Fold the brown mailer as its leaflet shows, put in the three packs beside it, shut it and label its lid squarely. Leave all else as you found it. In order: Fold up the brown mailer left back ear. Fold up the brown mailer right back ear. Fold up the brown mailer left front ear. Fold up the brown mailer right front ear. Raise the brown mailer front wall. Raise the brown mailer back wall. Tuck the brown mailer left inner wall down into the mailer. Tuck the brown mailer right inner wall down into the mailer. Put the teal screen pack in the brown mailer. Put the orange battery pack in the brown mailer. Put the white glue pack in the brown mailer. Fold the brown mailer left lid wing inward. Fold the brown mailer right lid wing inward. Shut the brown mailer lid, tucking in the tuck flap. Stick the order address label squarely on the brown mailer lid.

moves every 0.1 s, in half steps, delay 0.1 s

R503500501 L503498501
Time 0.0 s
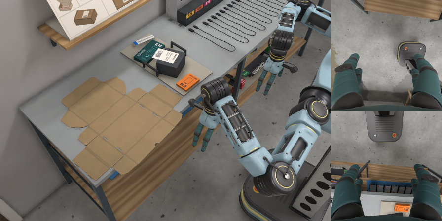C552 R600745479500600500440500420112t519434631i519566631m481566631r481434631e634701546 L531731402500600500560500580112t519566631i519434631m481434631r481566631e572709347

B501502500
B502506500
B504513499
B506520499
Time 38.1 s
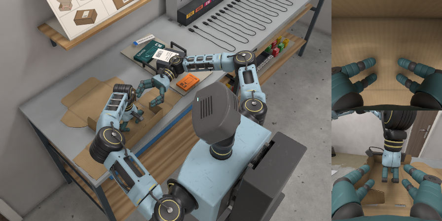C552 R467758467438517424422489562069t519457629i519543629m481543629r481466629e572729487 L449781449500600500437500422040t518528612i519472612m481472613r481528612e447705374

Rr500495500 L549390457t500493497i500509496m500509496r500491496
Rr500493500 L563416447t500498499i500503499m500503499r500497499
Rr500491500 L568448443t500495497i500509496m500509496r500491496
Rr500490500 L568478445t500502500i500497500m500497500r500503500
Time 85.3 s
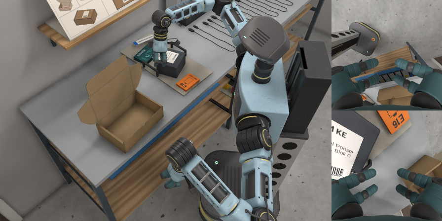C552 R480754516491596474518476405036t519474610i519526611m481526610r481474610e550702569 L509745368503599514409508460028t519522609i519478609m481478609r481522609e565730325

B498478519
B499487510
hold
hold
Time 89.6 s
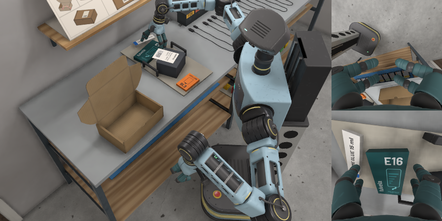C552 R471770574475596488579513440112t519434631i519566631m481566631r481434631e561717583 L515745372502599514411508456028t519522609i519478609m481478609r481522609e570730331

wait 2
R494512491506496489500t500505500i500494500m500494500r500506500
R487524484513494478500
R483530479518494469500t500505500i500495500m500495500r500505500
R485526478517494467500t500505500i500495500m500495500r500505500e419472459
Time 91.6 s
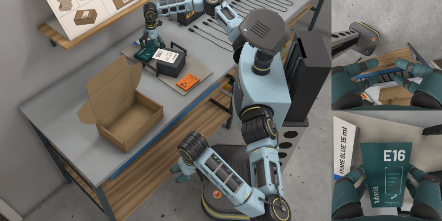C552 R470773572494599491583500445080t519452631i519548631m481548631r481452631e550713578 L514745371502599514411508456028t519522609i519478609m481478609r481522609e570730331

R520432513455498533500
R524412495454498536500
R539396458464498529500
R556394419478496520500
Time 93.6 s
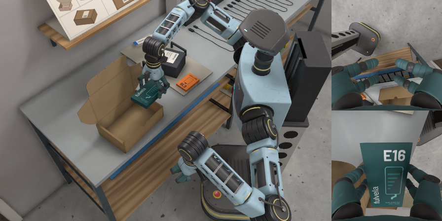C552 R474750471494600496582503443080t519452631i519548631m481548631r481452631e524691540 L514745371502599514411508456028t519522609i519478609m481478609r481522609e570730331

R409524412507510491500
R437518445505506496500
R466510475502504499500
hold
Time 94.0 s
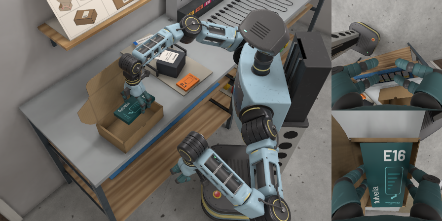C552 R458754456501600500579500439080t519452631i519548631m481548631r481452631e515702509 L514745371502599514411508456028t519522609i519478609m481478609r481522609e570730331

hold
hold
hold
R503500501
hold
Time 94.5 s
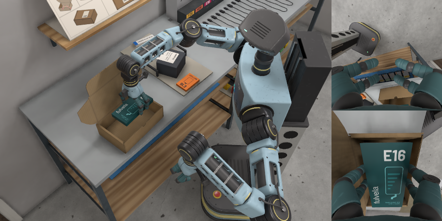C552 R458754456500600500579500438080t519452631i519548631m481548631r481452631e515702507 L514745371502599514411508456028t519522609i519478609m481478609r481522609e570730331

R503500503
R504500505
hold
hold
hold
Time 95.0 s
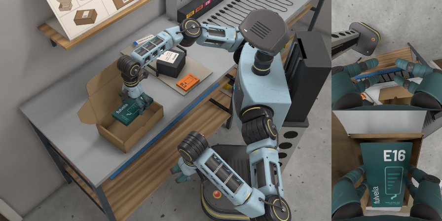C552 R458755456500600500579500438080t519452631i519548631m481548631r481452631e515702508 L515745371502599514411508456028t519522609i519478609m481478609r481522609e570730331

R499536496
R494574491498500501500
R495606493
R499610496
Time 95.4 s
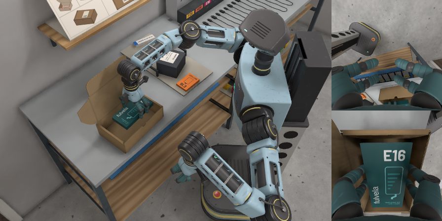C552 R457765455500600500579500438080t519452631i519548631m481548631r481452631e513707507 L515745371502599514411508456028t519522609i519478609m481478609r481522609e570730331

R503590501
R503562501t500508500i500487500m500486500r500514500
R503530503t500503500i500495500m500495500r500505500
Rt500499500i500501500m500501500r500499500
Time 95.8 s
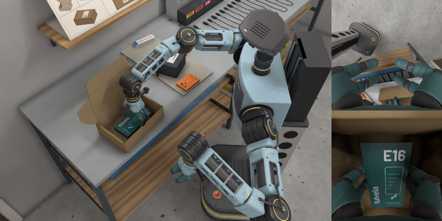C552 R457778455500600500579500438081t519452631i519548631m481548631r481452631e512712508 L514745371502599514411508456028t519522609i519478609m481478609r481522609e570730331

Rt500497500i500503500m500503500r500497500
R503498501t500495500i500505500m500505500r500495500
Rt500493500i500507500m500506500r500493500
Rt500496500i500505500r500495500
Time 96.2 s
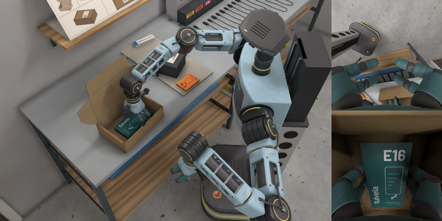C552 R457778455500600500579500438089t519447631i519552631m481552631r481448631e512712508 L515745371502599514411508456028t519522609i519478609m481478609r481522609e570730331

Ri500502500r500498500
Rm500501500
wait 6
R501444502
R504392505
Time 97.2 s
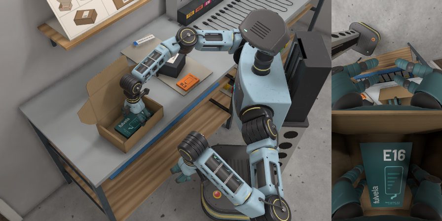C552 R457776455500600500579500438095t519444631i519555631m481556631r481445631e512712508 L514745371502599514411508456028t519522609i519478609m481478609r481522609e570730331

R513354512
R530358527
R559400556500502500500e523424579
R590446585502504499500t500504500i500496500m500496500r500504500
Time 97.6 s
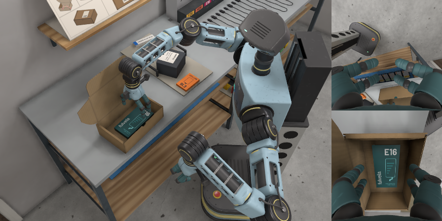C552 R461753458499600499579501438095t519444631i519555631m481556631r481445631e515699514 L515745371502599514411508456028t519522609i519478609m481478609r481522609e570730331

R613482605501506497500t500507501i500490501m500490501r500510501
R623494613t500503500i500497500m500497500r500503500
R624500612499504496500t500508501i500489501m500488501r500511501
R624502610501504497500t500499499i500502499m500502499r500498499
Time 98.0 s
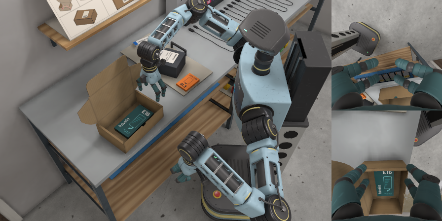C552 R480751476498600499577501436082t519451631i519548632m481549632r481451632e524691540 L515745371502599515411509456028t519522609i519478609m481478609r481522609e570730331

R622510611501506497500
R619520610501506497500i500505499r500495499
R619530610500506496500t500498500m500503500e591524614
R617536604
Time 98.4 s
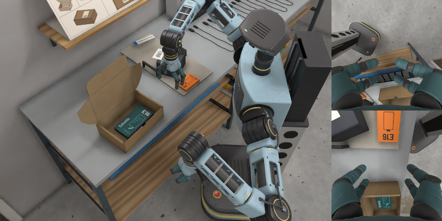C552 R500754495498600499575501433086t519449631i519551631m481551631r481449631e539692562 L515745371502599515411509456028t519522609i519478609m481478609r481522609e570730331

R600532589502504495500
R579526568
R549516541
R525510518501502497500
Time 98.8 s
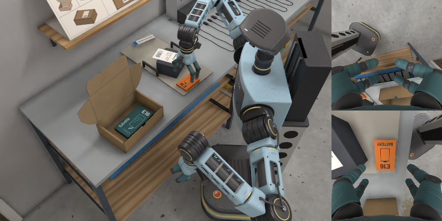C552 R514758507499600499573500432087t519448631i519551631m481552631r481449631e552699575 L515745372502599514411508456028t519522609i519478609m481478609r481522609e570730331

R509504507
hold
hold
R501530502
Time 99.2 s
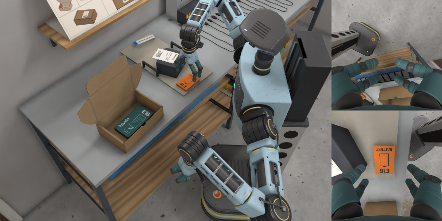C552 R515759508500600500573500432087t519448631i519551631m481552631r481449631e552700575 L514745371502599514411508456028t519522609i519478609m481478609r481522609e570730331

R501560502t500506500i500495500m500495500r500505500
R501584504500502500500
R503584503t500506500i500495500m500495500r500505500
R503566503t500506500i500495500m500495500r500505500
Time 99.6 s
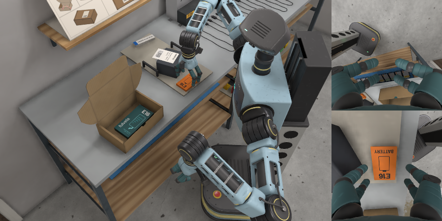C552 R515769508500600500573500431078t519453631i519547631m481548631r481453631e551702575 L514745371502599514411508456028t519522609i519478609m481478609r481522609e570730331

R504544500t500506500i500495500m500495500r500505500e490506497
R503522501t500506500i500495500m500495500r500505500
Rt500501500i500495500m500495500r500501500
R502502499500502500500i500495500m500495500r500499500
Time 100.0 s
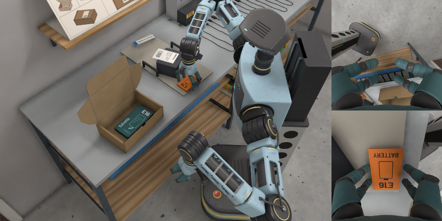C552 R515776509500600500572500431066t519459631i519541631m481542631r481458631e549704575 L515745371502599514411508456028t519522609i519478609m481478609r481522609e570730331

Ri500495500m500495500
Ri500495500m500495500
Ri500495500m500495500
Ri500501500m500495500
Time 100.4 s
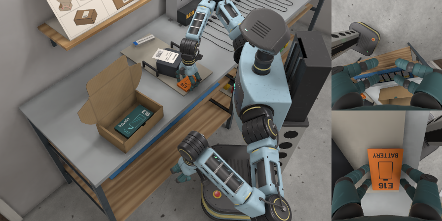C552 R515776508500600500572500430064t519457631i519537631m481537631r481456631e548704575 L515745371502599514411508456028t519522609i519478609m481478609r481522609e570730331

R502496499t500501500i500499500m500499500r500501500
R502478484502500499500t500506500i500493499m500494499r500508500
R500456463502502499500t500511499i500486498m500488498r500515499
R481436430503500501500t500513499i500482497m500482497r500519499
R454428406500500504500i500482497
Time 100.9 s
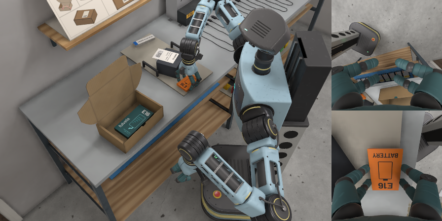C552 R515772505501600501571500430061t519459630i519536631m481536631r481458631e544700571 L515745372502599514411508456028t519522609i519478609m481478609r481522609e570730331

R424430397498496505500
R403436399495494504500
R390442404494492502500e434472399
R386446403493492503500
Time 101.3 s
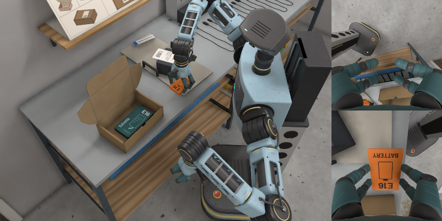C552 R504762490499600501573502431061t519459630i519536631m481536631r481459631e534693559 L514745371502599514411508456028t519522609i519478609m481478609r481522609e570729331

R383454402494492502500
R383464400496492501500
R380480399499494503500
R380492399500494504500
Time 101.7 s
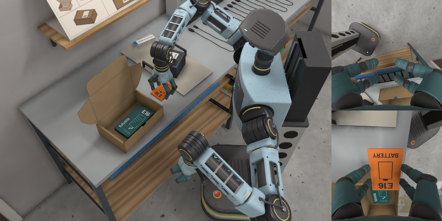C552 R482753471499600499576500435061t519459630i519536631m481536631r481459631e521692534 L515745371502599514411508456028t519522609i519478609m481478609r481522609e570730331

R381504408500494504500
R384510415501494504500
R402512434501496502500
R424510455501498502500
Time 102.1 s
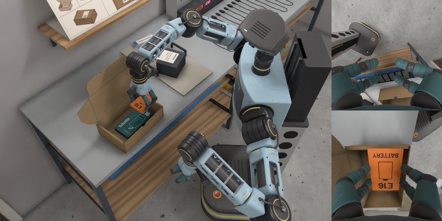C552 R461753455500600500578500438061t519459630i519536631m481536631r481459631e515702506 L514745371502599514411508456028t519522609i519478609m481478609r481522609e570730331

R454506475500498500500
hold
R494500500501500502500
hold
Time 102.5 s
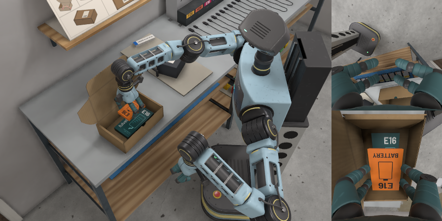C552 R453754449501600499579499439061t519459630i519536631m481536631r481459631e517710490 L514745371502599514411508456028t519522609i519478609m481478609r481522609e570730331

hold
hold
hold
hold
R504528505
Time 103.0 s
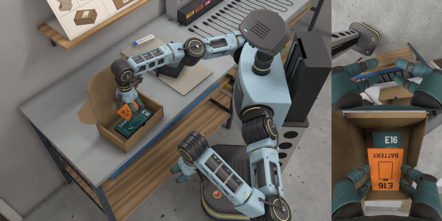C552 R453754450500600500579500438061t519459630i519536631m481536631r481459631e518711488 L514745371502599514411508456028t519522609i519478609m481478609r481522609e570730331

R506556504
R507578506
R506580504
R505566502
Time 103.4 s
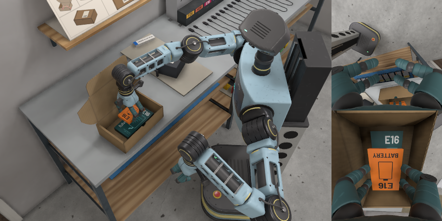C552 R453764450500600500579500438061t519459630i519536631m481536631r481459631e515713496 L514745371502599514411508456028t519522609i519478609m481478609r481522609e570730331

R503546503t500508500i500486498m500487498r500512499
R503522503t500503500i500495500m500495500r500504500
Rt500499500i500501500m500501500r500499500
Rt500497500i500503500m500503500r500497500
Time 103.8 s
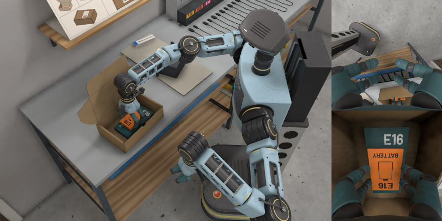C552 R453772450500600500579500438062t519459631i519537631m481536631r481458631e514715497 L514745371502599514411508456028t519522609i519478609m481478609r481522609e570730331

Rt500495500i500505500m500505500r500496500
hold
Rt500499500i500505500m500506500r500499500
Rt500501500i500504500r500501500
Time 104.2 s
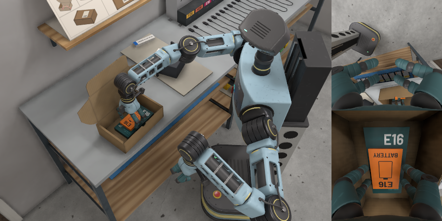C552 R453772450500600500579500438071t519454631i519541631m481541631r481454631e514715497 L515745371502599514411508456028t519522609i519478609m481478609r481522609e570730331

hold
hold
R503444503
R504398505
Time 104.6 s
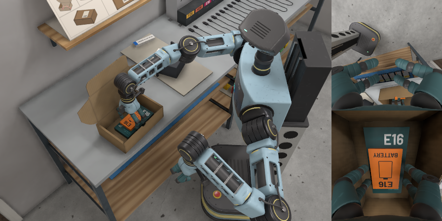C552 R453772450500600500579500438073t519455631i519544631m481544631r481455631e514714497 L515745371502599514411508456028t519522609i519478609m481478609r481522609e570730331

R520392518500502504500
R539428534499502507500
R555460547499502509500
R564474558497504510500t500506501i500495500m500495500r500505500e510432623
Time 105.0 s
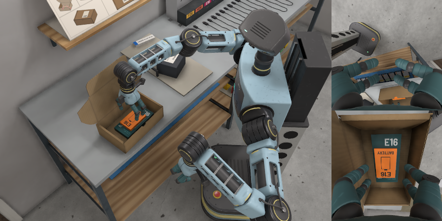C552 R456756453497600500578503438073t519455631i519544631m481544631r481455631e515703508 L515745371502599515411508456028t519522609i519478609m481478609r481522609e570730331

R584480581496506512500
R600482604495506515500t500505500i500495500m500495500r500505500
R607486627493508516500t500505500i500495500m500495500r500505500
R600486641493508514500i500494500m500494500r500506500
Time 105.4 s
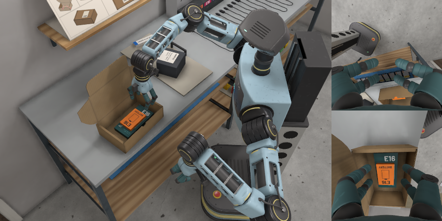C552 R470753467488599498576508435063t519461631i519540631m481540631r481460631e522691535 L514745371502599515411509456028t519522609i519478609m481478609r481522609e570730331

R582490650492508512500t500501500i500499500m500499500r500501500
R562492656493508509500t500506499i500492499m500492499r500508499
R543494662492506507500t500501500i500499500m500499500r500501500e605534639
R529494665494506507500i500501500m500501500
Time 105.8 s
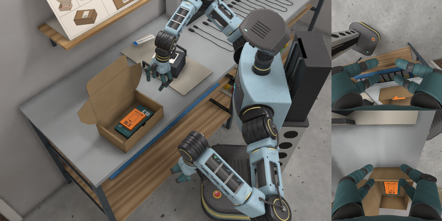C552 R483751492479598494572511431052t519466631i519534631m481534631r481466631e538693562 L515745371502599515411509456028t519522609i519478609m481478609r481522609e570730331

R517494668493506505500
R511494668493506505500i500502500m500502500
R505494668491506504500t500499500r500499500
R501494670491506504500
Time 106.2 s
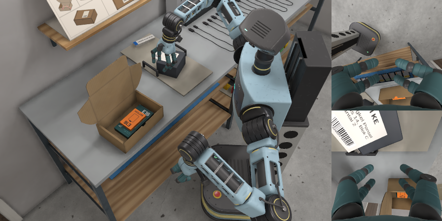C552 R485749516475596490569510429055t519465631i519536631m481536631r481465631e553702576 L515745371502599515411508456028t519522609i519478609m481478609r481522609e570730331

R495498670493506503500
R490504670493506503500
R483512666494506502500
R475522665496508501500
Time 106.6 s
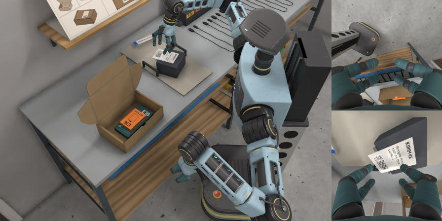C552 R484749549472595484567507426056t519464631i519536631m481536631r481464631e569717585 L515745371502599514411508456028t519522609i519478609m481478609r481522609e570730331

R467534660499508498500
R458546654502510495500e476488494
R448560644507510491500e447470487
R442566629510510487500e425470478
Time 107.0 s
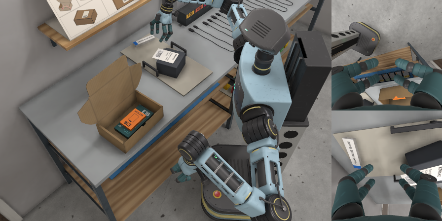C552 R478755575473595483564504423056t519464631i519536631m481536631r481464631e566716584 L515745372502599514411508456028t519522609i519478609m481478609r481522609e570730331

R446562597510508487500e419480474
R460548561508508488500e432492475
R478528530
hold
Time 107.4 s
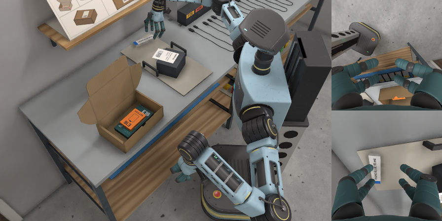C552 R469765591481597488560502420056t519464631i519536631m481536631r481464631e554714580 L514745372502599514411508456028t519522609i519478609m481478609r481522609e570730331

R500502504
hold
R500500500502500499500
hold
